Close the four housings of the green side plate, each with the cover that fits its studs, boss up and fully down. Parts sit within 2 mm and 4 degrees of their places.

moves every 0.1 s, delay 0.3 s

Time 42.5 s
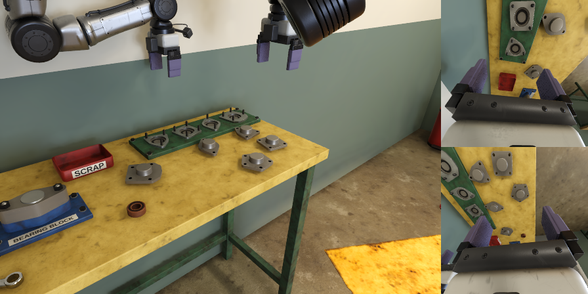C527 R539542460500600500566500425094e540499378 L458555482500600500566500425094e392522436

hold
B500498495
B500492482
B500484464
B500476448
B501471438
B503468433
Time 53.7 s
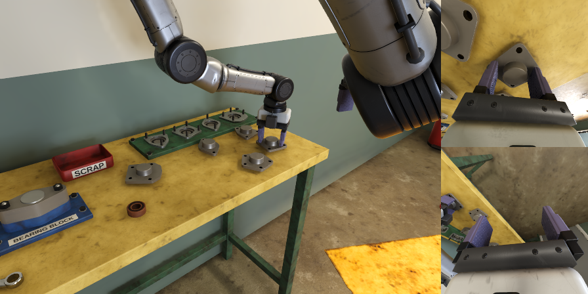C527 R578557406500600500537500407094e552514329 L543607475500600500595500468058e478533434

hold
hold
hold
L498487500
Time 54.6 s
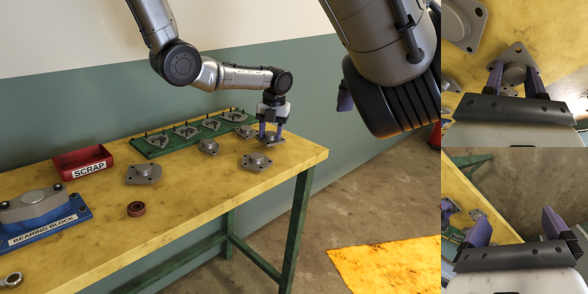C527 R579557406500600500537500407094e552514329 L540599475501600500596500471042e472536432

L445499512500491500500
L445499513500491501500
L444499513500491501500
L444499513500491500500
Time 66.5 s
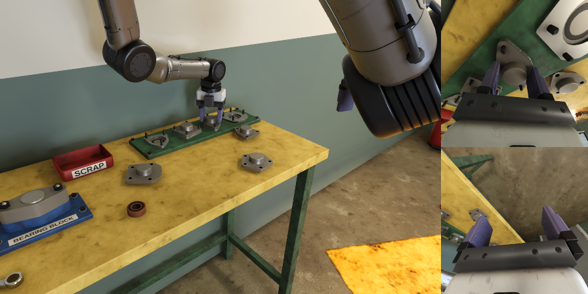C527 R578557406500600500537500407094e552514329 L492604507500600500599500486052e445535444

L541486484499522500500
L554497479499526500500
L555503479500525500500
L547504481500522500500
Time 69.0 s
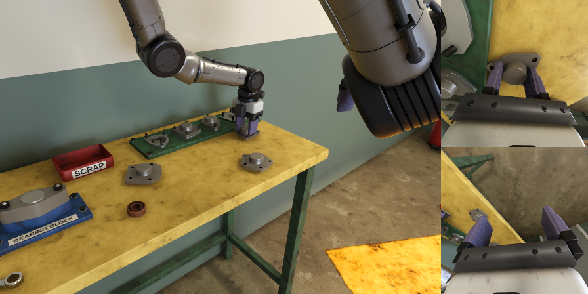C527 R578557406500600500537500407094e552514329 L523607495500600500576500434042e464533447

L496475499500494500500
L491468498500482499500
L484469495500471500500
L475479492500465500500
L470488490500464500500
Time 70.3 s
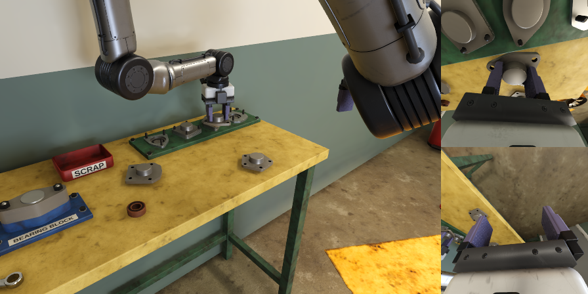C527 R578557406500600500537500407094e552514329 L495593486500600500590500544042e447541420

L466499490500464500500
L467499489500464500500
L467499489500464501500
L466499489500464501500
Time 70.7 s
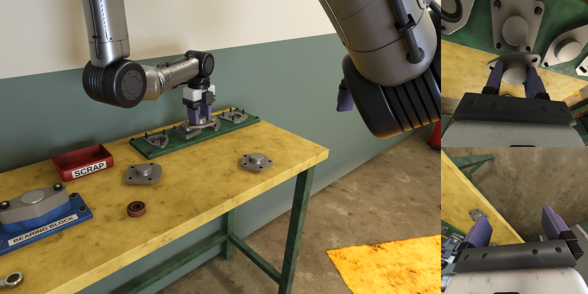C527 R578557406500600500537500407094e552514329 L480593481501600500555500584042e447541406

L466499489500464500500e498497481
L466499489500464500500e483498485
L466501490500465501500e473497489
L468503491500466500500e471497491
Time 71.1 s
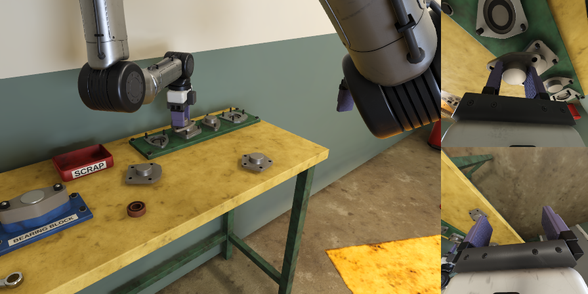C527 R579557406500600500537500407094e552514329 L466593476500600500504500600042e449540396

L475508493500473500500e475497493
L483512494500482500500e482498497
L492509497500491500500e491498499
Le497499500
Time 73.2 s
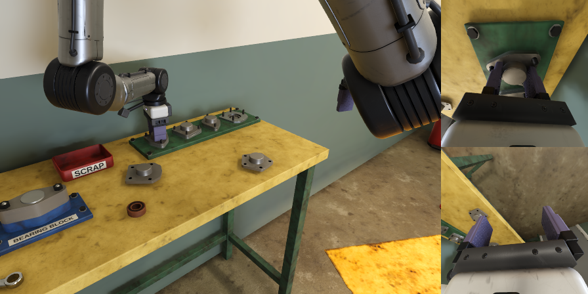C527 R578557406500600500537500407094e552514329 L451604471500600500451500587042e436538393

L500499500
hold
hold
hold
L500499500500500500510
L500500500500500500506
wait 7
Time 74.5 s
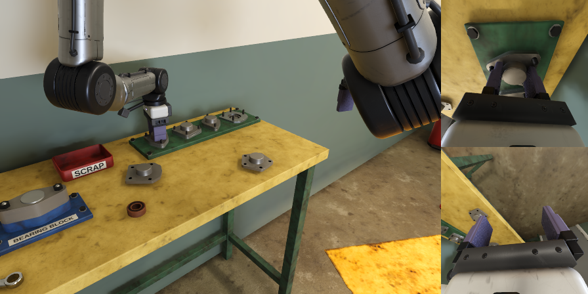C527 R578557406500600500537500407094e552514329 L451604471500600500451500587047e437538393

L500490499
L500476497e493497493
L500475496e479496496
L499487498e467495505
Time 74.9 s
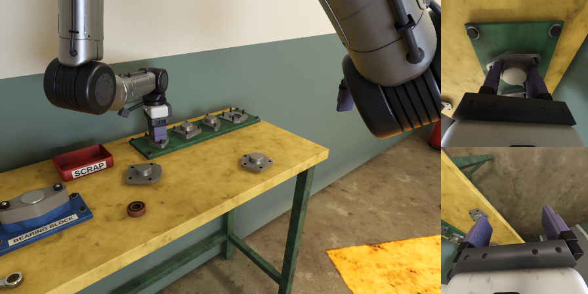C527 R578557406500600500537500407094e552514329 L451603471500600500451500587048e437538393

Le461494512
Le461492515
Le462491517
L500500494500501499510e465490513
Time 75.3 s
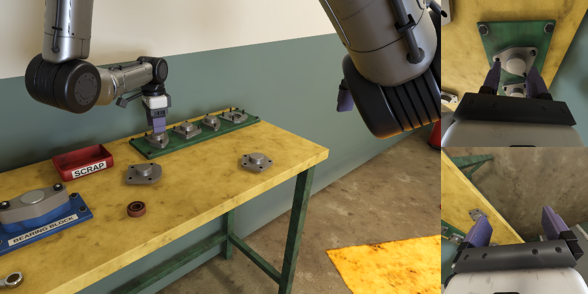C527 R578557406500600500537500407094e552514329 L451596470500600500451500587048e425536393

L500497475500502499500e474488490
L500496454500503500500e485486466
L500499442500503500500e492484453
L500502442500503500500e485481459
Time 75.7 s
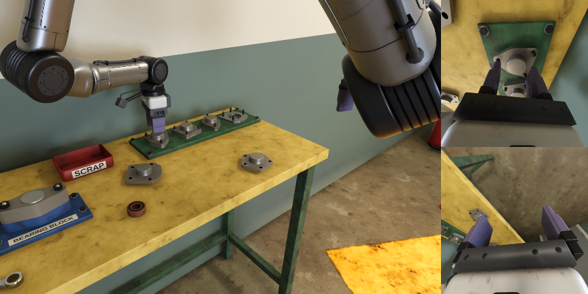C527 R578557407500600500537500407094e552514329 L451595468500600500452500588048e413533398

L499503443500503500500e473476473
L499504445500503500500e466474485
L499503450e473477488
L500503461499502500500e482483491
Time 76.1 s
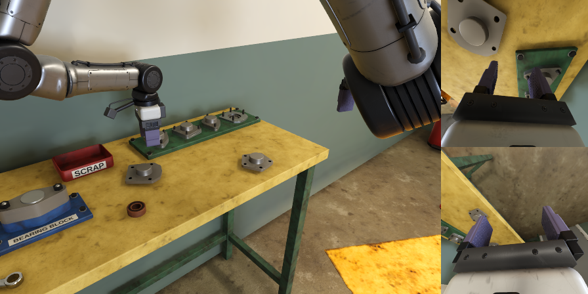C527 R579557406500600500537500407094e552514329 L451595442500600500456499590058e404524380

L501501479e491491496
L500501494
L500500500
L500500500500500500500
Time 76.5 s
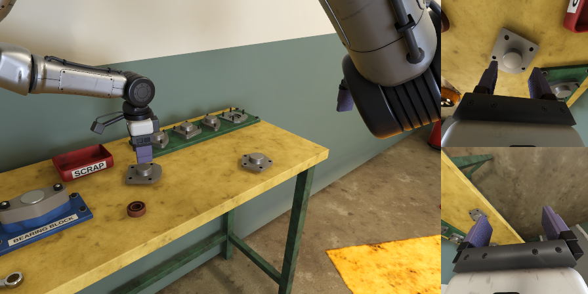C527 R578557406500600500537500407094e552514329 L451596425500600500459500591058e396516376

L500500500
L500503501
L499514501
L500524501
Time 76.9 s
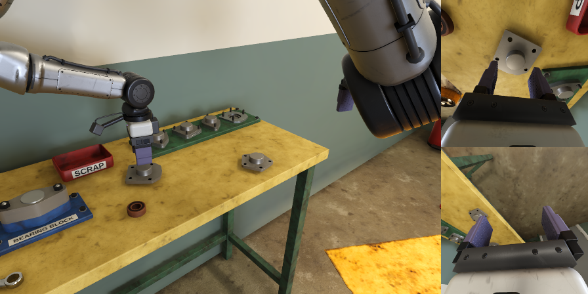C527 R578557406500600500537500407094e552514329 L451596425500600500459500591058e396516376

L500526501e506508508
L500520501
L500511501
hold
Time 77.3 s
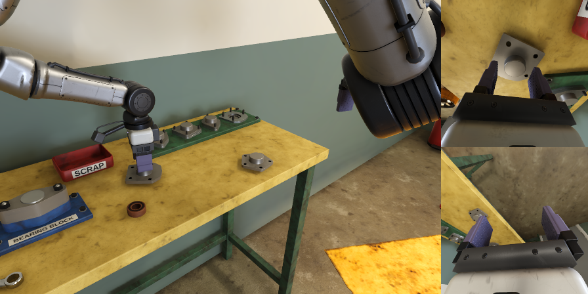C527 R579557406500600500537500407094e552514329 L451605426500600500459500591058e398519378

hold
L499500500500500500472
hold
L500500500
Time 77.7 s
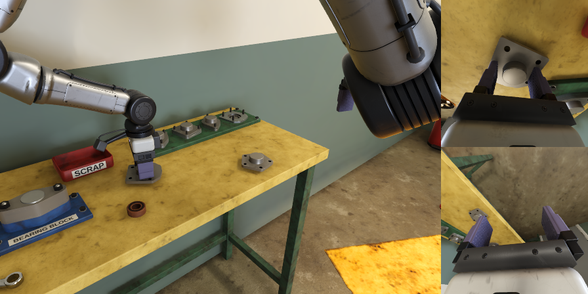C527 R578557406500600500537500407094e552514329 L451607426500600500459500591058e399520379

hold
hold
hold
hold
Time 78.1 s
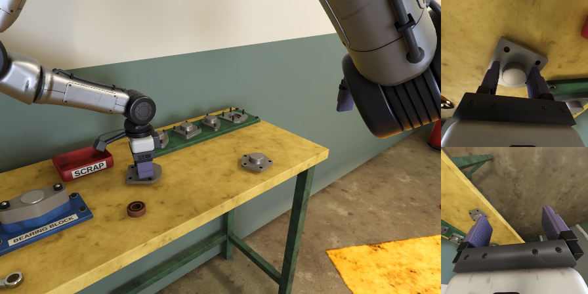C527 R578557406500600500537500407094e552514329 L451607426500600500459500591043e399520379

hold
L501486501500501500500
L504472505500502500500
L512465519500505500500e504503501
L521467534500509500500e510514516
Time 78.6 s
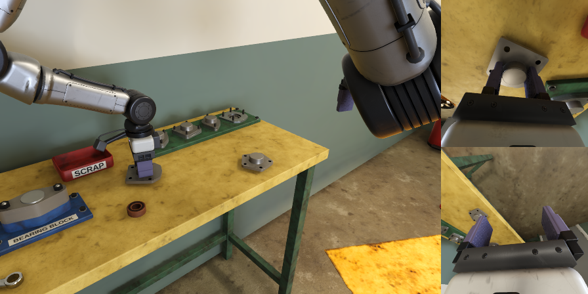C527 R578557406500600500537500407094e552514329 L451606426500600500459500591043e398520378

L530478546500510500500e523525527
L532490552501511500500e530529537
L534498553500511500500e529527547
L534498553500511500500e525523554
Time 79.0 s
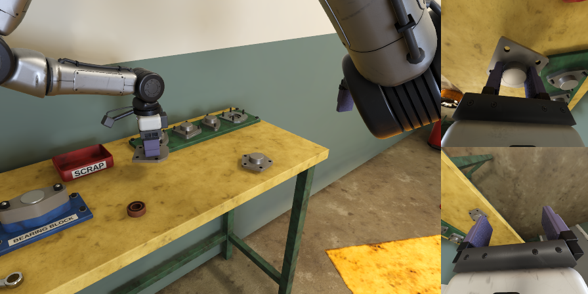C527 R578557406500600500537500407094e552514329 L457594435500600500468500595043e400521381

L533498554501510500500e525518555
L533498553501510500500e527513555
L533498553500511499500e529509554
L534497554500511499500e531506553
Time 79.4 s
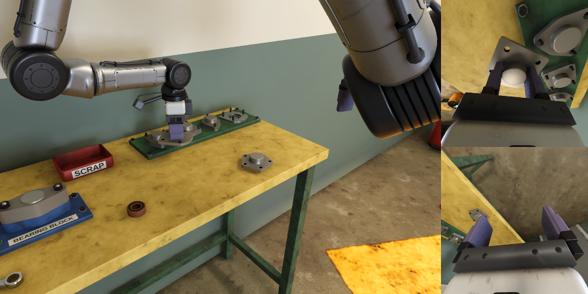C527 R578557406500600500537500407094e552514329 L473594460499600500485500599043e414535405

L533497553500510500500e532502552
L533497552501511500500e534498551
L533497553501511500500e536494549
L533497553501510500500e539490547
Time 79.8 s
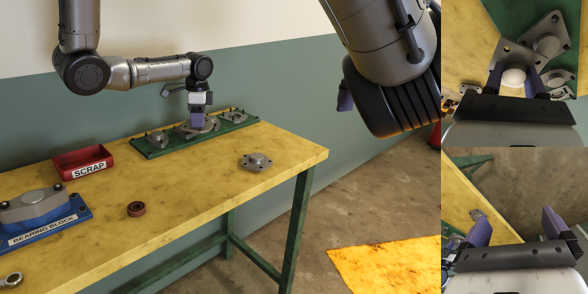C527 R578557406500600500537500407094e552514329 L485594480500600500499500600043e423537422

L534497553500510500500e541486546
L533498552500511500500
L532499551500511500500
L530501546501509499500
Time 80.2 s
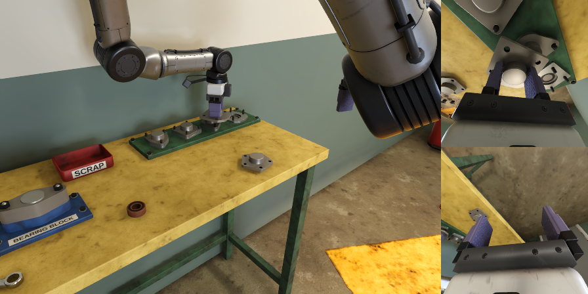C527 R578557406500600500537500407094e552514329 L500594505499600500516500599043e443533449

L522506533501506499500
L512511519500504500500
L504509507
hold
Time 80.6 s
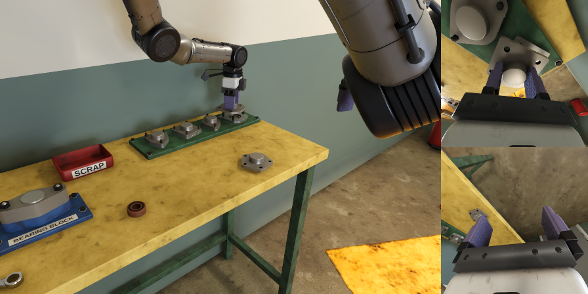C527 R579557406500600500537500407094e552514329 L512595524500600500528500596043e462524464

L501499500
hold
hold
hold
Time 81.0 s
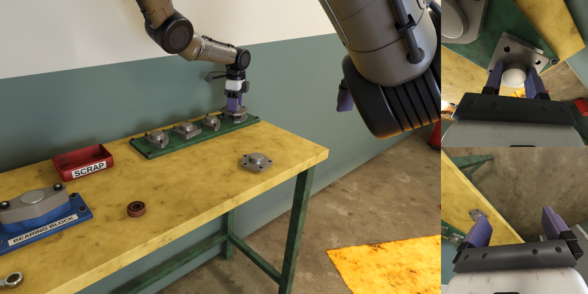C527 R578557406500600500537500407094e552514329 L513598525499600500530500595043e466521466

hold
L500499501
L500501501
L500502501
L500503500
L500504500
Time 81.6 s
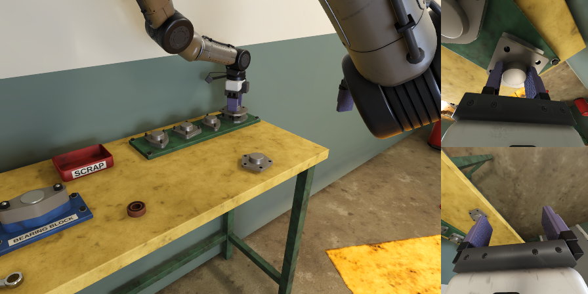C527 R578557406500600500537500407094e552514329 L513599525500600500530500595043e467521466

L500504500
L500504501
L500504501500500500500
L500504501
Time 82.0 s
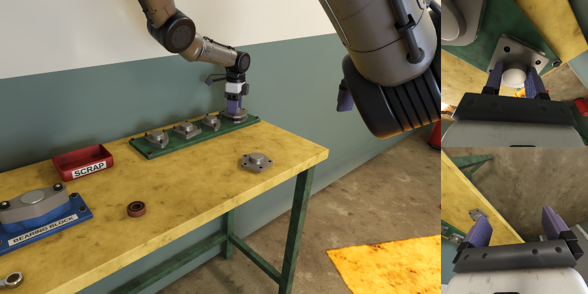C527 R578557406500600500537500407094e552514329 L513601525500600500530500595043e468521466

L500504501
L500503501
hold
L500501500
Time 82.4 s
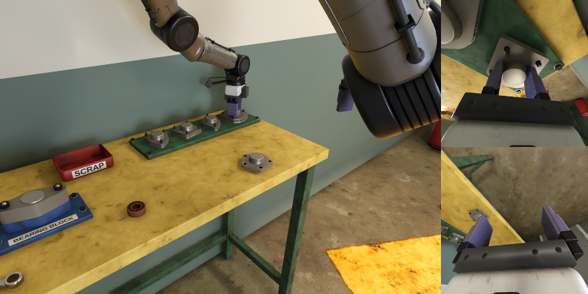C527 R578557406500600500537500407094e552514329 L513604525500600500530500595043e470520467

hold
hold
L500498500
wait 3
L500500501500500500510
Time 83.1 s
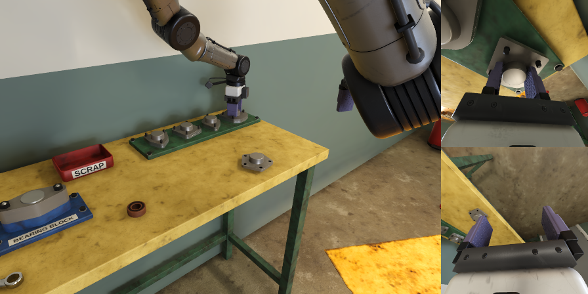C527 R578557406500600500537500407094e552514329 L513604525500600500530500595043e470520467

L500500501500500500507
hold
hold
L500497500
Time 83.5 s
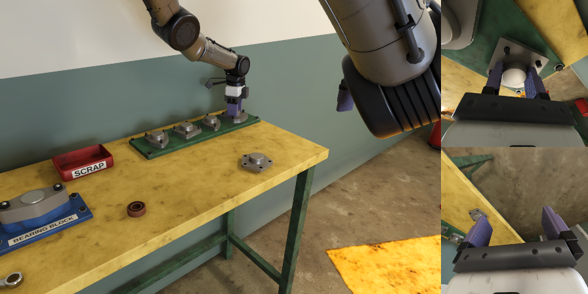C527 R578557406500600500537500407094e552514329 L513604526500600500530500595043e471519467

L500486499
L502474497500500500540
L507465490500500500540
L515462482500500500540
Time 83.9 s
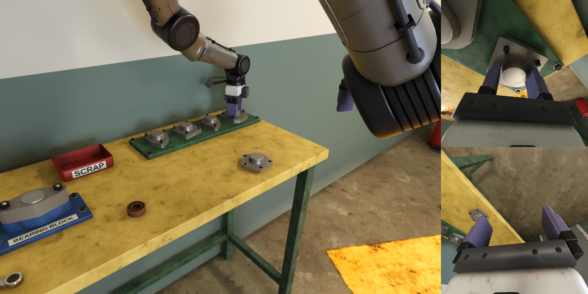C527 R579557406500600500537500407094e552514329 L513601526500600500530500595050e469521466

L524466473500500500540
L528473467499500500539
L527480468
L522485474
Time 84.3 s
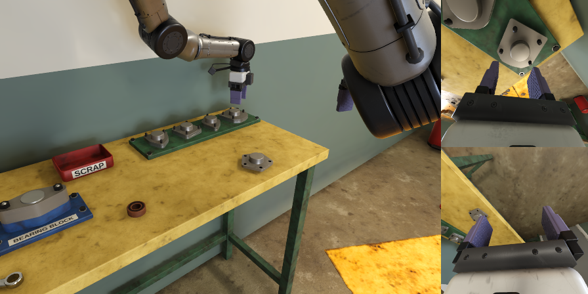C527 R578557406500600500537500407094e552514329 L519586519500600501530499595064e463525461

L512491486
L504497495500500500500
L500500500
hold
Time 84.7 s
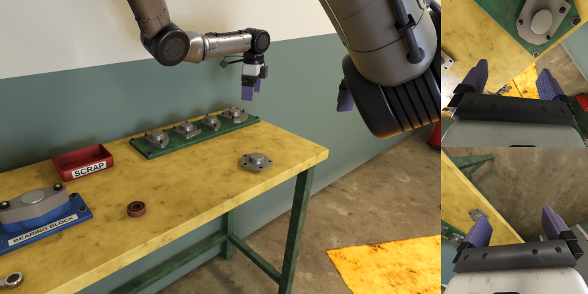C527 R579557406500600500537500407094e552514329 L528579509500600500530500595094e465528456

hold
hold
hold
hold
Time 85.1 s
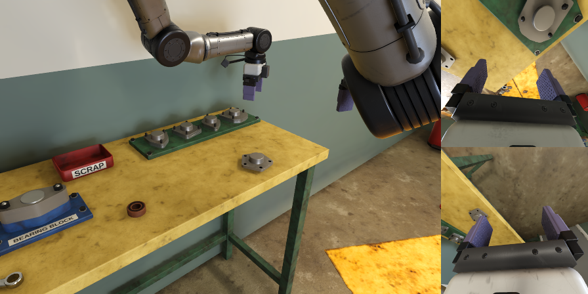C527 R578557406500600500537500407094e552514329 L528579509500600500530500595094e465528456

hold
hold
hold
hold
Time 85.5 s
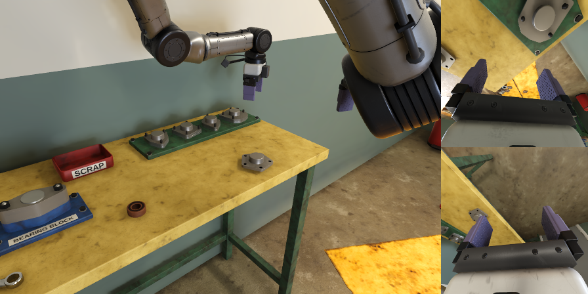C527 R578557406500600500537500407094e552514329 L528579509500600500530500595094e465528456

hold
hold
hold
hold
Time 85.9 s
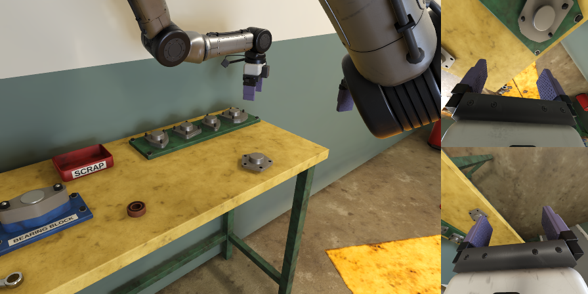C527 R578557406500600500537500407094e552514329 L528579509500600500530500595094e465528456

done
